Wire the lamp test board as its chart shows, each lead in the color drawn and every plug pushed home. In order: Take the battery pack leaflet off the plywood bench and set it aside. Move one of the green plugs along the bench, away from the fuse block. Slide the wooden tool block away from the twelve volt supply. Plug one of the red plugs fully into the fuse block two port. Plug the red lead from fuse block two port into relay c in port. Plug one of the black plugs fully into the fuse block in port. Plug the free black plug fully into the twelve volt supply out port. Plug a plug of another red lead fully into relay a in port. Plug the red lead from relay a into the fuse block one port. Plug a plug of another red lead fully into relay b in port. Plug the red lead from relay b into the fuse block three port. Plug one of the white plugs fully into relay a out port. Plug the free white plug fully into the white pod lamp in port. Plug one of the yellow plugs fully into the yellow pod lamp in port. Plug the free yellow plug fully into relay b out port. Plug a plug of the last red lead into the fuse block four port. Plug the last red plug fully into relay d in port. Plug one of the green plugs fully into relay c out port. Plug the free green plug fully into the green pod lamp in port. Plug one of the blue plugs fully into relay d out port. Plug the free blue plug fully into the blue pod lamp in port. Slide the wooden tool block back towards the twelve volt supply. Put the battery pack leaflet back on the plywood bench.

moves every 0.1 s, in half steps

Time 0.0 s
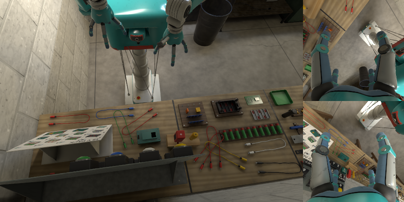C566 R455625385501600500600499506126t500427623i572500623m500572623r428500623e413596439 L525642376500600500400500494126t500573623i573500623m500427623r427500623e563605435

R500498503 L500498503
B504500500
B513500500
L500498497 B526500500
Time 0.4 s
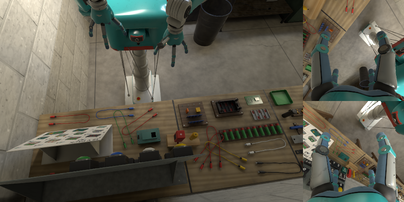C566 R456625382501600499600499506126t500427623i572500623m500572623r428500623e413596436 L525642373500600500400500494126t500573623i573500623m500427623r427500623e563605432

R500500492 B538500500
B547500500
B556500500
B561500500
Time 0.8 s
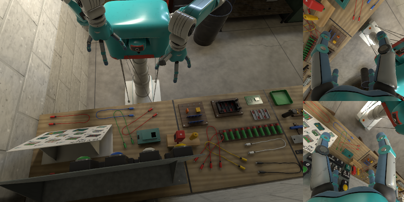C566 R457625360501600500600499506126t500427623i572500623m500572623r428500623e414596417 L526642351500600500400500494126t500573623i573500623m500427623r427500623e564605413

B563500500
B562500500
B560500500
B553500500
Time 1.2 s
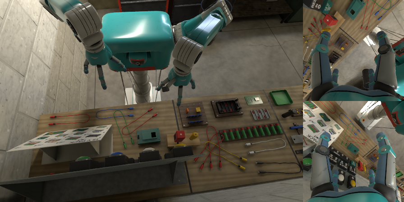C566 R458626333501600500600499506126t500427623i572500623m500572623r428500623e416596390 L528643324500600500400500494126t500573623i573500623m500427623r427500623e566605386

B543500500
B531500500
B518500500
hold
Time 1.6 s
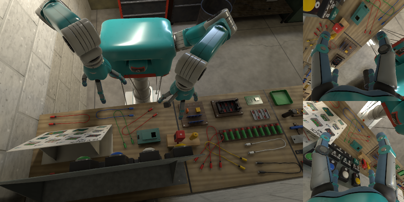C566 R459626322500600500600499506126t500427623i572500623m500572623r428500623e416596377 L528643313500600500400500494126t500573623i573500623m500427623r427500623e567605373

hold
hold
hold
hold
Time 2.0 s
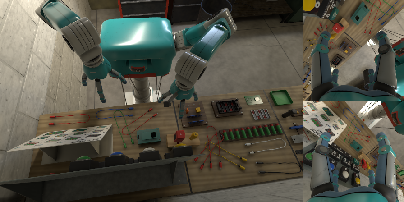C566 R459625322501600500600499506126t500427623i572500623m500572623r428500623e416596376 L528642313500600500400500494126t500573623i573500623m500427623r427500623e567605372

hold
hold
hold
hold
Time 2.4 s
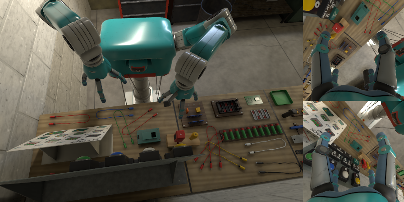C566 R459625323501600500600499506126t500427623i572500623m500572623r428500623e417596376 L528642314500600500400500494126t500573623i573500623m500427623r427500623e567605372

hold
Lt500495500i496500500m500504500r504500500
Lt500483504i482500505m500515504r518500505
Lt500464506i478500505m500515503r522500505
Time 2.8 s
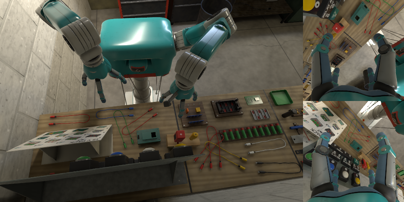C566 R459625323501600500600499506126t500427623i572500623m500572623r428500623e417596376 L528642314500600500400500494113t500562626i564500626m500435625r436500626e567605372

Lt500464504i477500504m500515503r523500504
Lt500461497i477500502m500511501r523500502
Lt500460487i478500500m500509500r522500500
Lt500463480i482500498m500507499r518500498
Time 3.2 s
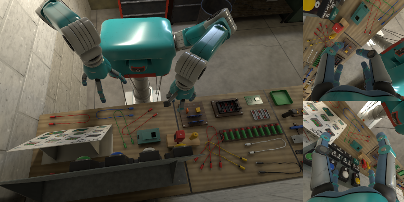C566 R459625323501600500600499506126t500427623i572500623m500572623r428500623e417596376 L528642314500600500400500494048t500511621i537500628m500449627r463500628e567605372

Lt500468472i488500497m500507498r512500497
Lt500475473i492500497m500507498r508500497
Lt500482478i493500496m500507498r507500496
Lm500505498
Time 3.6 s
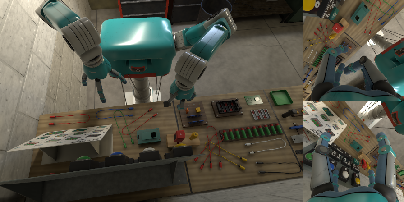C566 R459625323501600500600499506126t500427623i572500623m500572623r428500623e417596376 L528642313500600500400500494008t500479591i525500624m500458624r475500624e567605372

Lt500496492
hold
Lm500501500
L500496503
L500494503
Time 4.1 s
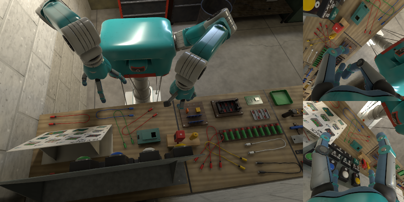C566 R459625323501600500600499506126t500427623i572500623m500572623r428500623e417596376 L528642314500600500400500494003t500477585i523500623m500460623r477500623e567605373

hold
hold
hold
Li492500500m500512501r508500500
Lm500509503
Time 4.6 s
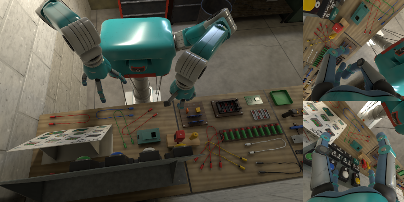C566 R459625323501600500600499506126t500427623i572500623m500572623r428500623e417596376 L528642314500600500400500494000t500477585i520500623m500465624r480500623e567605373

L500498503m500520495
Lm500520494
Lm500520493
Lm500518490
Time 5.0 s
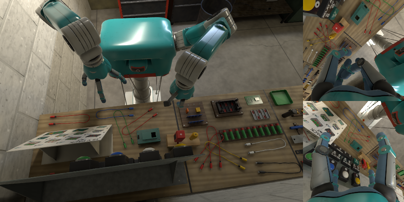C566 R459625323501600500600499506126t500427623i572500623m500572623r428500623e417596376 L528642314500600500400500494000t500477585i516500623m500484620r484500623e567605373

Lm500517489
Lm500516488
Lm500515487
Lm500514486
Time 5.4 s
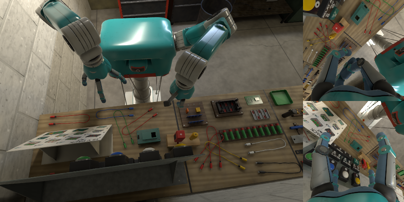C566 R459625323501600500600499506126t500427623i572500623m500572623r428500623e417596376 L528642314500600500400500494000t500477584i515500623m500500609r485500623e567605373

Lm500513485
Lm500512485
Lm500511485
Ri504500498r496500498 Lm500511487
Ri512500494r488500494
Ri512500494r488500494
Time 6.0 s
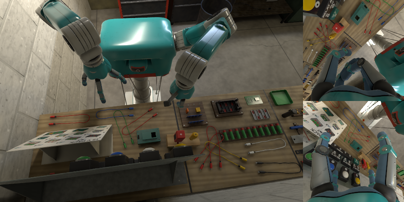C566 R459625323501600500600499506126t500427623i576500622m500572623r424500622e417596376 L528642314500600500400500494000t500478582i515500623m500504601r485500623e567605373

Ri516500491r482500489
Ri513500491r485500489
Ri510500492r490500492
Ri507500494r496500496
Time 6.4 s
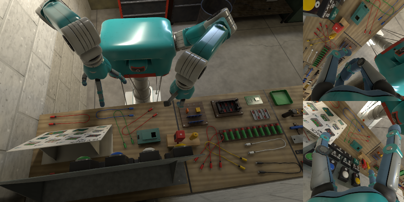C566 R459625323501600500600499506126t500427623i591500613m500572623r407500611e417596376 L528642314500600500400500494000t500478582i515500623m500504601r485500623e567605373

Rr498500498
R499498501500498500500t500504500m500496500r496500497 L500498503
R487506496500492500500t500512500m500488500e481506490 L507504507497492503500
R473514488501484499500t500512500e464510479 L517512511494484506500
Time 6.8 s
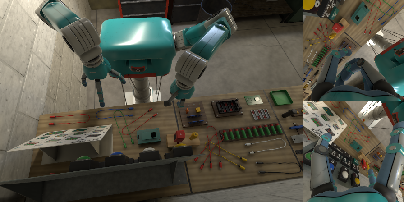C566 R459626322500600500600500508126t500430623i596500608m500570624r406500611e415597376 L528642314499600500400499494000t500478582i515500623m500504601r485500623e568605373

R457522478501474499500t500510499m500490499 L526518517493476510500
R446528472503466497500t500507500m500490500 L533522521492468511500m500510489
R442530471503464497500t500505500m500489500 L537526522490466513500m500510489
R442530471503462497500t500505500m500488500 L537528522490466513500
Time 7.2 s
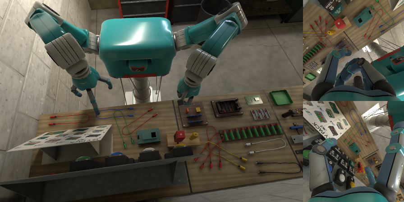C566 R447632316502600502595497531097t500444623i596500608m500554623r404500609e405600371 L535648317492599492405490471000t500478582i515500623m500505600r485500623e580605381

R443530470501462499500t500506500m500489500 L537528522492466514500e564514537
R443532470501464499500t500507500m500489500 L537526522492466514500e565520536
R444530471504464499500t500508500m500488500 L537526522490466513500m500510489e563522536
R442530471504464499500t500508500m500488500 L536526524492466511500e561528535
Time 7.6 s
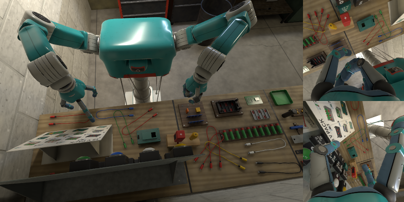C566 R437638310503600504585495553079t500451623i596500608m500543623r404500609e397605366 L542654321485598484415479452000t500478582i515500623m500505600r485500623e593608389

R440532470501462499500t500508500m500488500 L536528524492466511500e560534533
R442530471501464499500t500509500m500494500 L536528521490466513500e558540532
R442530471503464497500t500512500m500495500 L536528521490464513500e554538536
R443530470503462497500t500512500 L537528522490464513500
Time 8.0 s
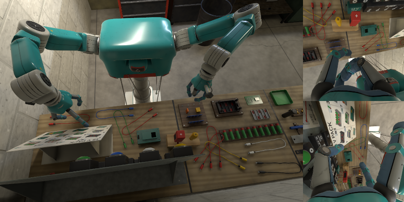C566 R424646304502600507567493574057t500461623i596500608m500531623r404500609e390610362 L550660325482595473432468434000t500478582i515500623m500505600r485500623e606616396

R443532470503462497500t500508498i498500501m500485495r501500501 L534526522490466513500e547542538
R442532471501462499500t500503500i500500501m500499500r500500499 L534526522490466513500e546548536
R443530470501464499500t500502500r500500499e488524483 L537528522492466511500
R443530470503464497500t500501501i501500499r499500499e494524480 L536528524492466511500
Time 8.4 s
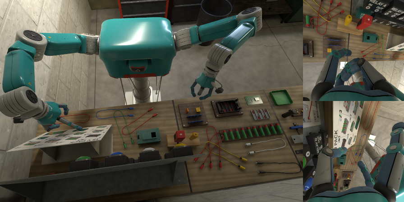C566 R410654296502599510541490591042t500471623i596500609m500526623r405500609e386616358 L559668330482590461457457421000t500478581i515500623m500505600r485500623e616625405

R442530471503462497500 L534528522492466514500m500510489
R442532471501462499500m500501500 L536528521492466514500
R443530470501462499500 L536528521490466513500
R443530470501464499500 L536528524492464511500
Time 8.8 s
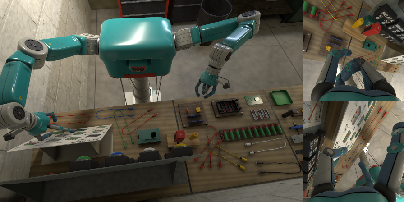C566 R398661289501599512515488598043t500472623i596500608m500528623r403500608e385623352 L566674334484585450483448416000t500478581i515500623m500505600r485500623e623636414

R449528472501468499500 L536528524492466511500
R457522478501472499500 L534526522492466511500
R470514485501478499500 L531524519492468511500
R480508492501486499500 L527520515493474510500
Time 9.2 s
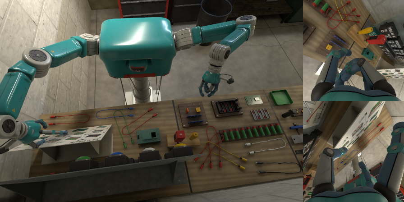C566 R388666284499599514494486599043t500472623i596500608m500528623r403500608e386630347 L574680338490581442509442419000t500478581i515500623m500506599r485500623e626648422

R490504496 L519514513496482507500
R496500499500498500500 L511508508496488504500
L506504506
L503500503500498500500
